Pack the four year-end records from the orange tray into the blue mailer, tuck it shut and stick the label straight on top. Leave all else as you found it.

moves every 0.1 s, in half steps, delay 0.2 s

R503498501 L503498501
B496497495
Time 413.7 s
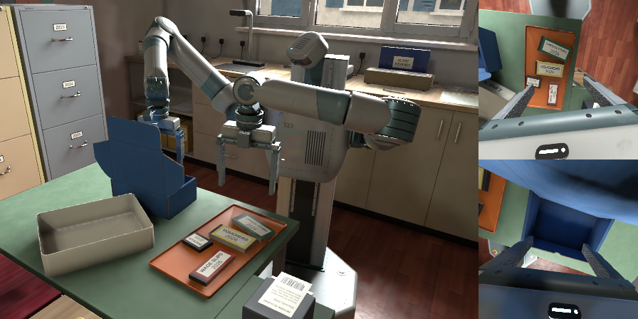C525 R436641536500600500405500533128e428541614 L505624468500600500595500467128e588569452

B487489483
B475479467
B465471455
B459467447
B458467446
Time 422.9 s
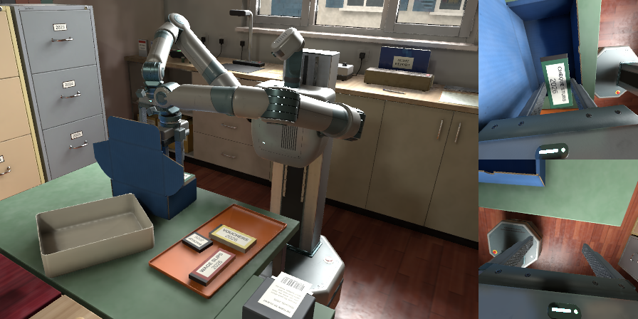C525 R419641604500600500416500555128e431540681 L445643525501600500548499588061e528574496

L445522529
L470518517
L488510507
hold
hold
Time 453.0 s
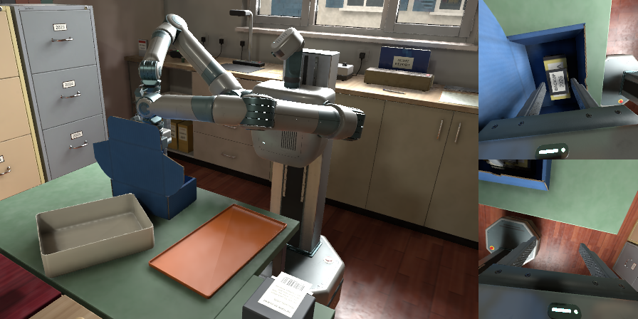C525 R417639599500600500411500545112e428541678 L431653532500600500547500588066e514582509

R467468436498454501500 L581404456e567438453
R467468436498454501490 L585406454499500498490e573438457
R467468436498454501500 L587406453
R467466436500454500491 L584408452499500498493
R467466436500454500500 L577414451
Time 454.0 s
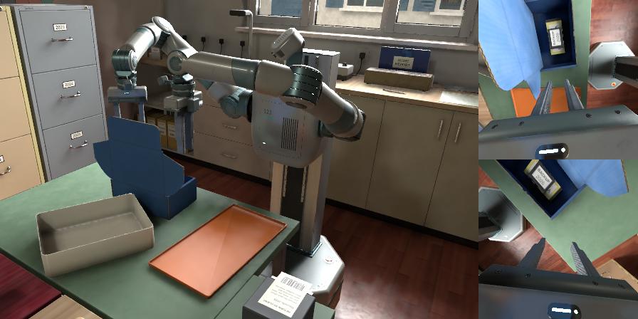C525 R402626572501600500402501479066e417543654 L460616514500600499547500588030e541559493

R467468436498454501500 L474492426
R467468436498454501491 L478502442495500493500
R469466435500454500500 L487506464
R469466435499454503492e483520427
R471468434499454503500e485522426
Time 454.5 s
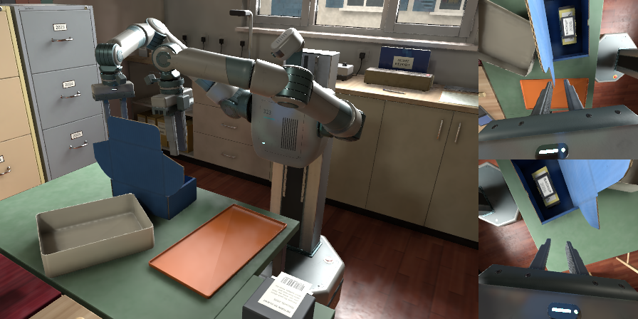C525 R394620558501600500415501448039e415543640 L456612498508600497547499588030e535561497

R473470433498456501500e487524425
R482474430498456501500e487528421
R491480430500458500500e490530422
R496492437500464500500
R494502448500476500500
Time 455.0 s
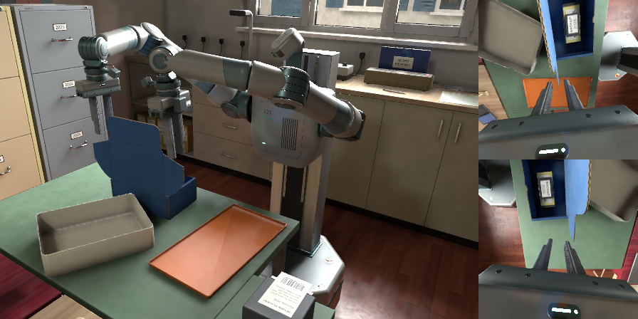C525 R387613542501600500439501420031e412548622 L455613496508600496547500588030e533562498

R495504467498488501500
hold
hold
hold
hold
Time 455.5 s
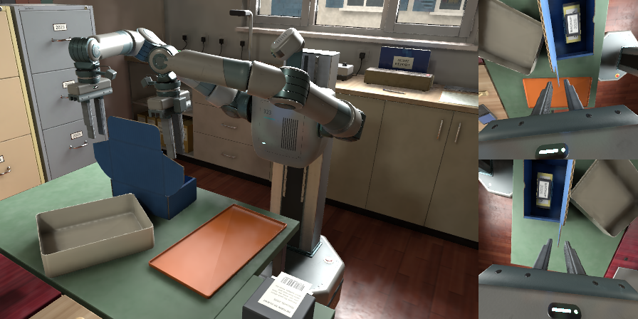C525 R386613533501600501451501413031e411550615 L455613496508600496547500588030e533562498

hold
hold
hold
R507494501
hold
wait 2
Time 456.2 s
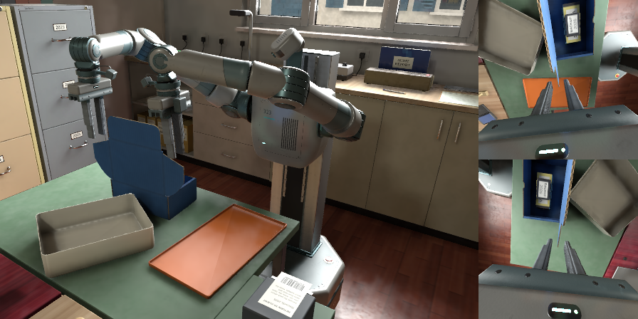C525 R386613533501600500451500413031e411550615 L455613496508600496547500588030e533562498

hold
R503520501504492498500 L504506498502508499500
R502540499506486498500 L504518498504514498500
R504556498506486498500 L506534498504520498500
R504554498 L506546498504518498500
R503538503 L508546499
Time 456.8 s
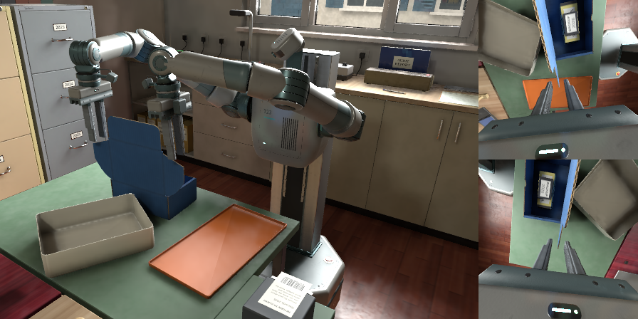C525 R386617533501600502455503411031e411551614 L455615496509600497552498586030e533563498

L508540499502506499500
L506524500
hold
L503502501
hold
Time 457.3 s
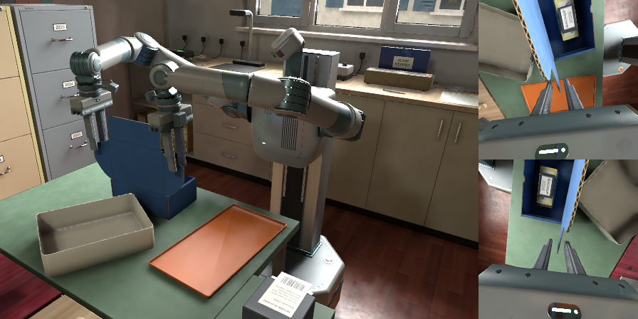C525 R386623533502600503457503410031e409554614 L456623495509600498558497582030e534567494

R504496500500500500469 L503498501501500502470
hold
hold
R503498501
hold
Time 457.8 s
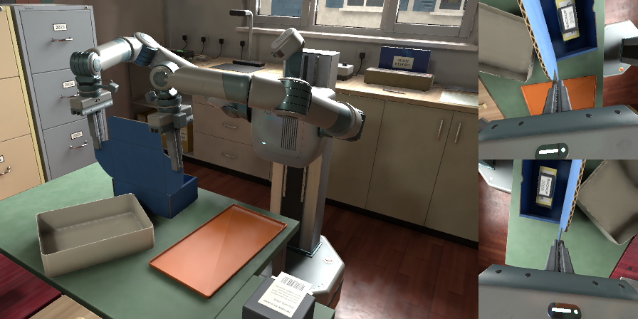C525 R386623533502600503457503410001e409554614 L456623495509600498557497582002e534568494

hold
R505496507500510500500 L508498508500490500500
R508496510501522502500 L509496511500476500500
R511496515501532502500 L511496517497464499500
R513496516501538502500 L512496519497458499500
R516496517501542502500 L511496521497456499500
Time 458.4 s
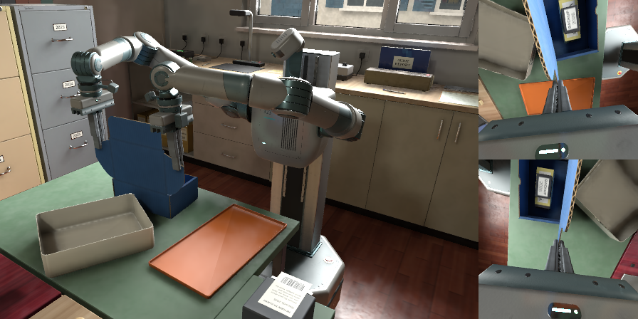C525 R387623534502600502448503414001e409553616 L457623497509600498548497588002e535567493

R516496517501544502500 L512498523499454498500e500488506
R518496517501544502500 L509498522499452498500
R518498517501544502500 L507498523499452498500
R519498516501544502500 L505496524497452499500
R521496513501544502500e501498508 L505498524499452498500
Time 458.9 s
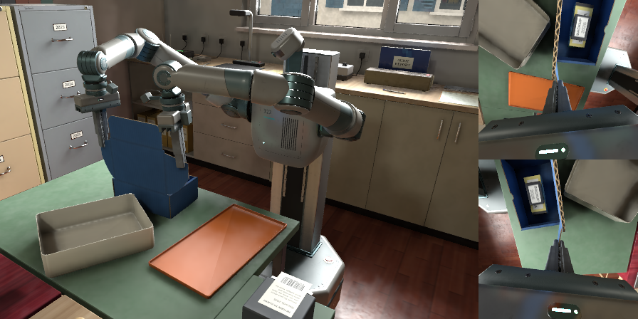C525 R389623538501600501427502432001e410551619 L458623501509600500520498598002e536564494

R521496513501544502500e495508509 L504498524499452498500
R522496511500544500500 L501498523500452500500
R522496511500542500500 L501498523498454501500
R523498510500542500500 L498498522498454501500
R523498508500544500500 L498498522498454501500
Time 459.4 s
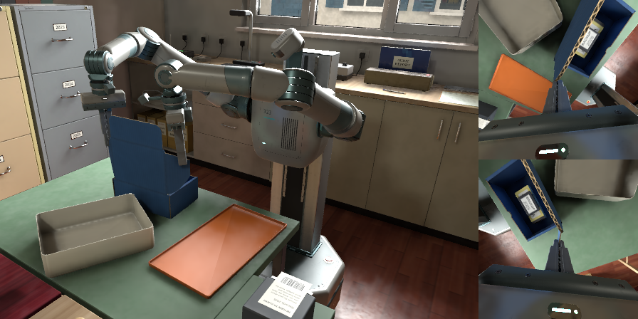C525 R393623540500600500409501459001e410550623 L458623505509600502484499599002e537562495

R525498507500544500500 L496498521500452500500
R524498505500544500500e502498499 L496498521500452500500
R525498503500544500500e496506500 L493498520500452500500
R524498501500544500500e497506497 L492498518500452500500
R524496501502546499500e501500493 L491498519500452500500
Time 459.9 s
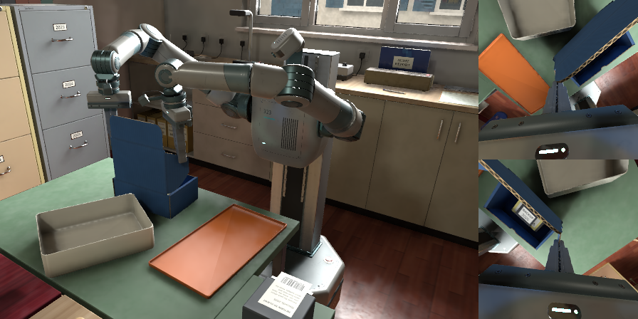C525 R397623541500600499400500491001e412548626 L457623510508600504452500588002e537560496

R526498500502546499500e500502494 L490498517500452500500
R525498498500546500500e496506495 L490498517500454500500
R526500500498546501500e496504502 L488500518496454502500
R527502502493544503500 L491502519493456505500
R528506510483538507500 L495506526485460511500
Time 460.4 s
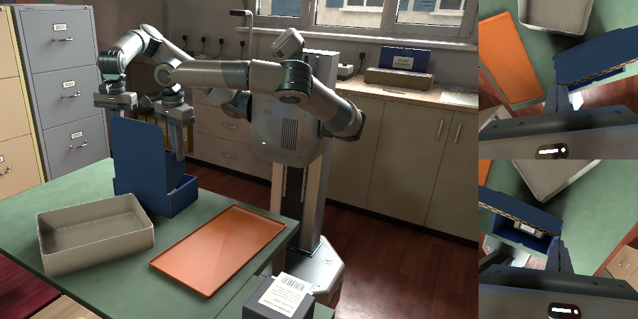C525 R401623541499600499403500524001e411548626 L454623514506600506425500566002e535558499

R527512517474532511500 L501512530476468514500
R526520526467520514500 L509518533467480520500
R523524529461510516500 L514524535463490522500
R520528533460504519500 L518528534459496521500e515434552
R519530531460502519500 L517530532461498520500
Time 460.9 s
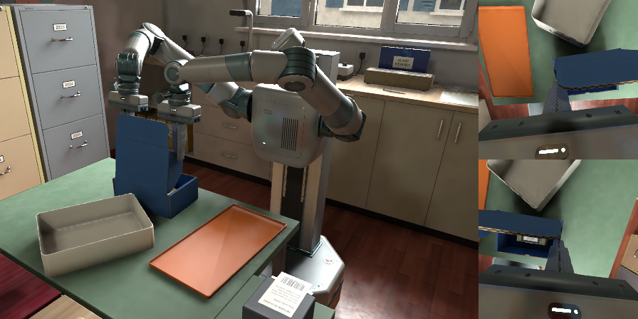C525 R406626544490598483412499547001e411547637 L454626519495600492411500546002e538550503

R518530527466500516500 L518528527465498519500
R515528522471500514500 L515526522471500514500
R512520514482500508500 L512518513482500509500
L507508506493500503500
hold
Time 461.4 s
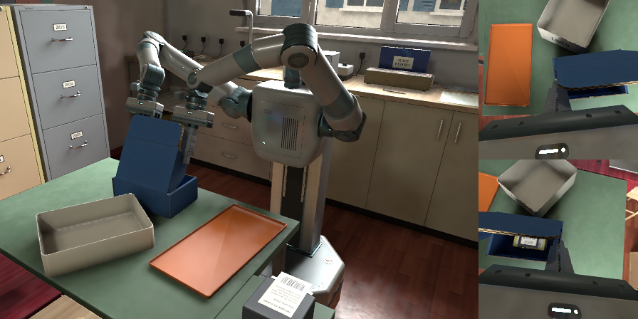C525 R409632550476586456412500548001e408559661 L456633525480591463411499545002e540536517

hold
hold
hold
L503496503500500500516
hold
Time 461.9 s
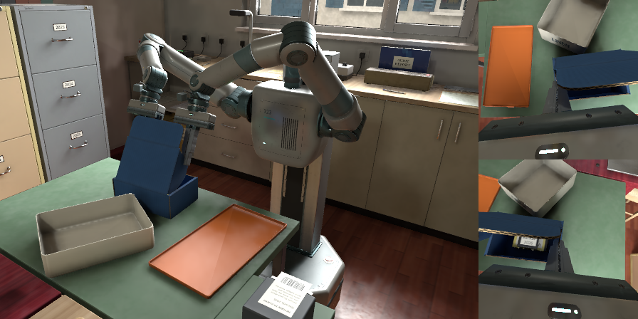C525 R410633550476586455412501548001e408559662 L457633525480591463411499545002e540536517

hold
hold
L506488504
L509468511
L516454513
L522450512500502500503
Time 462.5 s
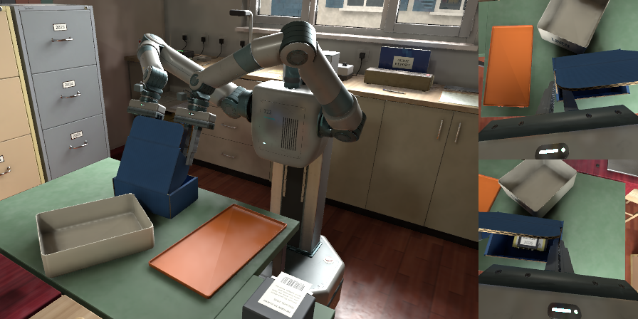C525 R410633550476586455412501548001e408559662 L457632526480591463411499545018e541535518

L536460503503502501508
L552470489505500502500
L553478482514496507500
L540484486524492512500
L521488493535490516500
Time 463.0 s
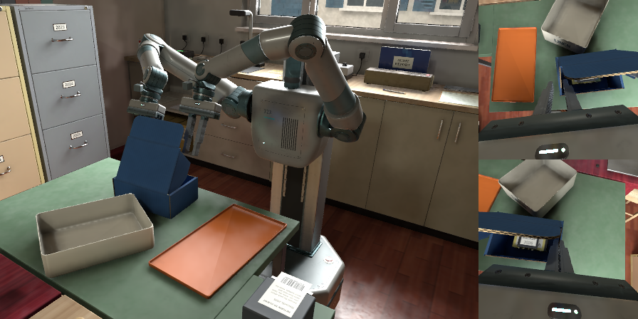C525 R410633550476586455412501548001e408560662 L463624526479591465411497546026e550530514

L506490500541488520500
L500492504541488522500
L498490505541488522500
L496488506541488522500
L497488503543488521500e552548433
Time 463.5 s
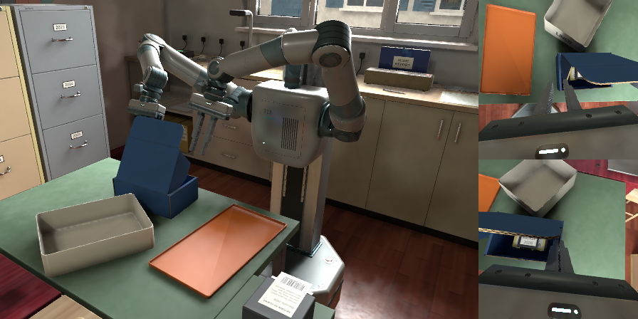C525 R410633550476586455412501548001e408560662 L467622525470594484410478537026e561534501

L497488503543488521500
L497486503543490521500
L495484504541490522500
L495484504541488522500
L496484502541488522503
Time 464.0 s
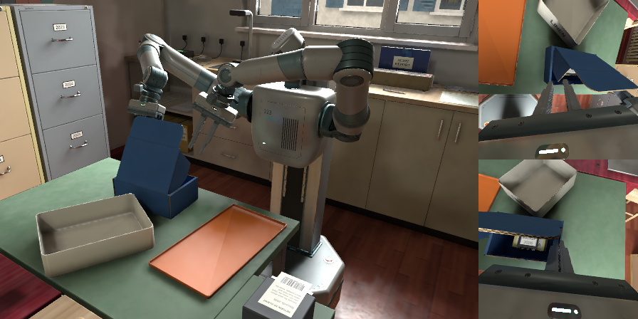C525 R410633550476586455412501548001e408560662 L465620526456589510412455518026e572544487

L496484502542488524500
L496482502544488523500
L496482502543488521500
L496482502543488521500
L497482499541488522500
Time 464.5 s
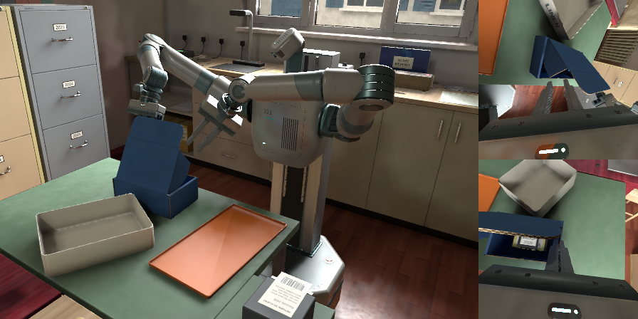C525 R410633550476586455412501548001e408560662 L464617526441575531420440494029e583557476

L497482499541488522500
L499480498541488522500
L497478499541490522500
L498478496542490524500
L498478496542488524500
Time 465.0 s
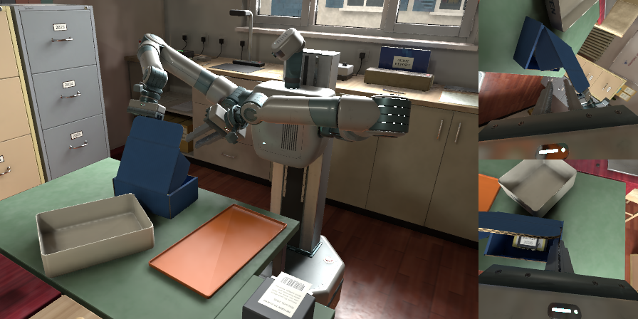C525 R410633550476586455412501548001e408560662 L463613526427550546433434465029e593576467

L498480494544488523500
L498478496543488521500
L500480494541488522500
L498478494541488522500
L493480499539490521500
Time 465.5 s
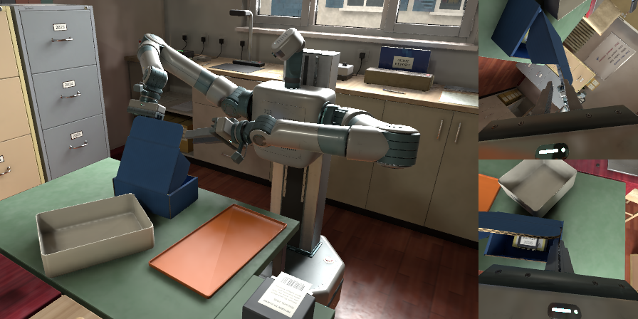C525 R410633550476586455412501548001e408560662 L462609525417522551448440440029e598594462

L481484506530492516500
L466488516520494511500
L453494528
L448496532
L459498526
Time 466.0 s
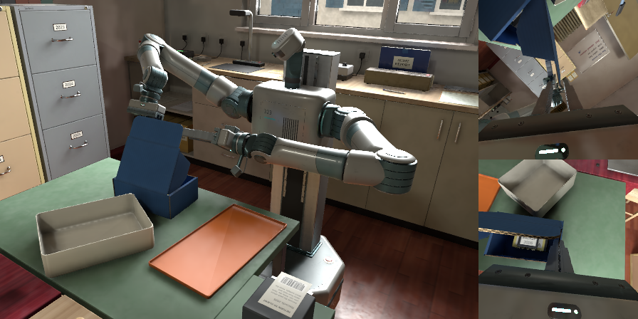C525 R410633550476586455412501548001e408560662 L459606525412501548458449425029e596605461

L476498514
hold
hold
hold
L503498501500500500471
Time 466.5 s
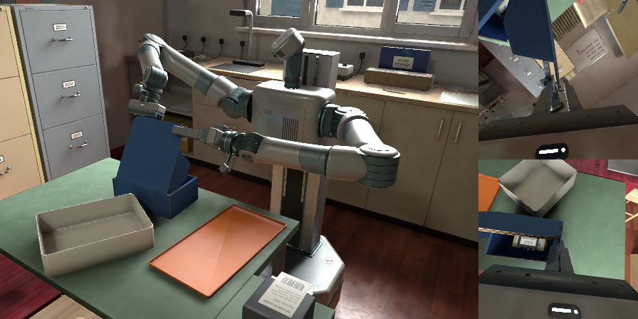C525 R410633550476586455412500548001e408560662 L451606529412500547459450424029e587602462

hold
hold
hold
hold
hold
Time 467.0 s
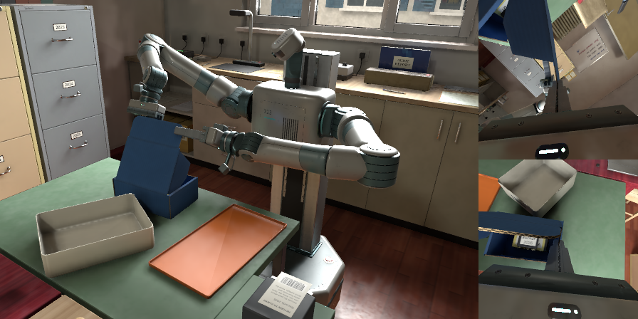C525 R410633550476586455412501548001e408560662 L451606529412500548459450424002e587601462

R503498501502500499516
hold
hold
hold
R507488506
R512470514
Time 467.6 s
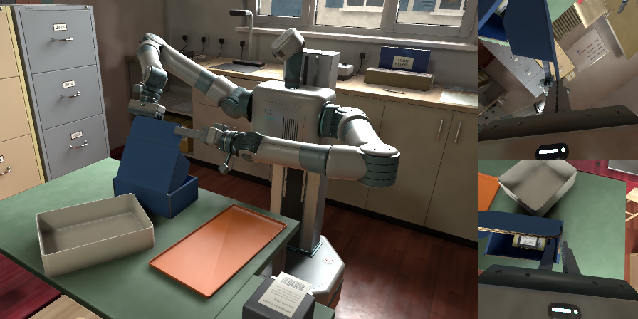C525 R410633550476587456412500548017e408559662 L450605529412500548459450424002e587601462

R514456524
R511452528500502500500
R495462530500502500505
R469474534e493538542
R451484538500498500505 L504502505495500504500
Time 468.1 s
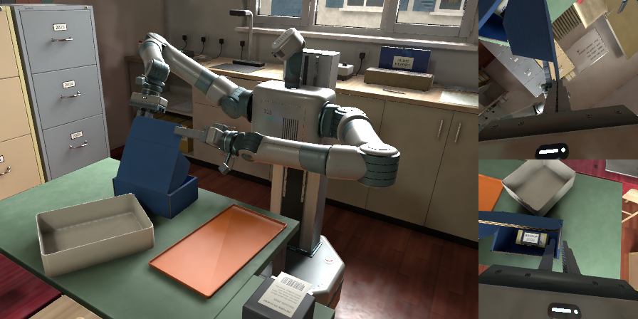C525 R411626554476587456412501548023e410559667 L450605529412500548459450424002e587601462

R446488537502492499500 L509506511484500509500
R459492526507482501507 L513510516474500515500
R475496513512472502500 L515514522466500518500
R492498501516462502506 L515516522463500520500e493470505
R500500496516458502500 L515518522461500520500e493468505
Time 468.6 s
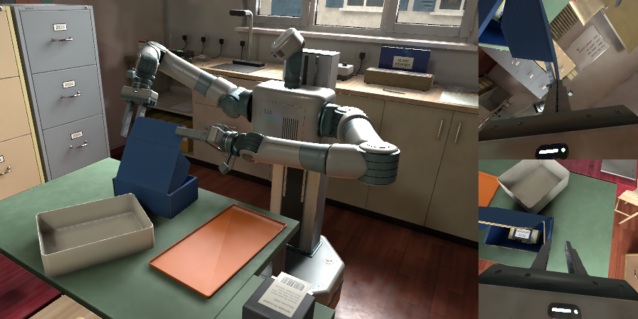C525 R402624560479587456409500543035e408569674 L451607531412500547462441429002e587600462

R504500494516456502506 L515520520459500521500e492468506
R506500493516456502500 L515520520457500522500e492468506
R506500493516454502506 L514522518458500524500e488466507
R506502493518454501500 L513522516458500524500e486468508
R506502493518454501507 L511524517457500522500
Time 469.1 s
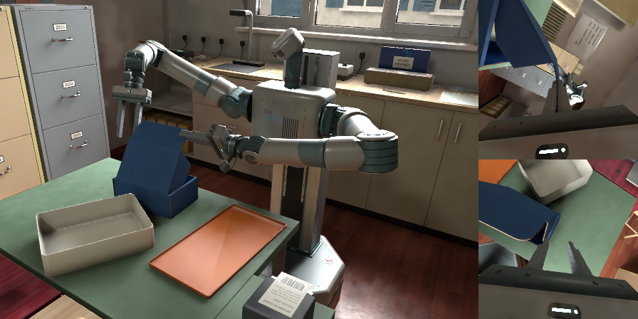C525 R401624560491592462401496512053e408567671 L454611535412500547473418450002e586593463

R506500493516456502500 L511524515457500522500
R506500493516456502506 L510524513457500522500
R506500493516454502500 L510524513457502522500
R504500494516454502506 L509524511457502522500e480486508
R504500494516454502500 L508526510460500523500e479486507
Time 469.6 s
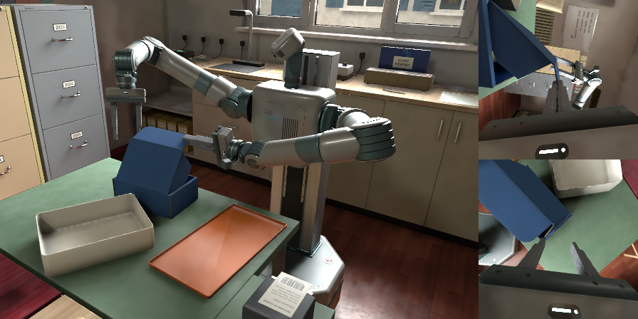C525 R402625558501596473402495479066e407563662 L455616538412500547488403477002e583586465

R503500497516456502507 L508526510460500523500e479486507
R503500497518456501500 L508526508457500522500
R502500495518456501506 L507526506457500522500
R502498495516454502500 L506526504457500522500
R503498497516454502506 L506526504460500523500e480496504
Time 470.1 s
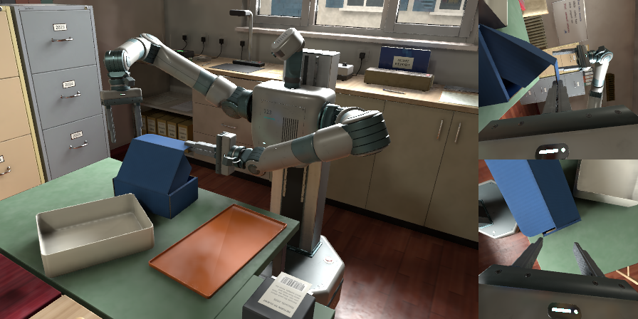C525 R402626557507599487415499447085e406559652 L456622540412500547504400508002e579582467

R503498497516454502500 L505526502459500521500e477494507
R508500492516456502506 L503524503457500522500e482502503
R513500488516456502500 L502524499457500522500e492520497
R531500481516460502500 L501524497458500524500e495528493
R556502468512468502500 L501524497460500523500e495528493
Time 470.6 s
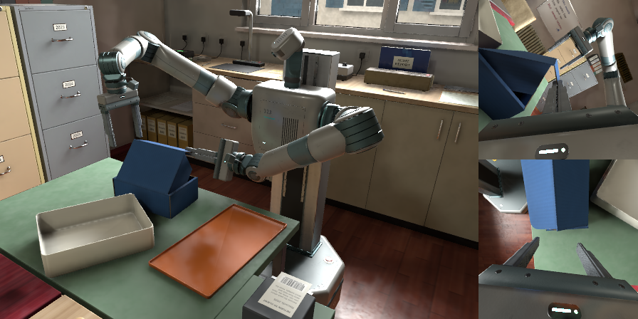C525 R403626556508600502437507422097e406555640 L457628541412501547519409537002e574581468

R584506457509478501500 L501520497461500520500e496524495
R605506446 L501518497465500519500e500526494
R618506441e524476421 L501514497474500515500e502526495
R624508438e517494420 L503508497484500509500e502518495
R621510442500500500495e517500420
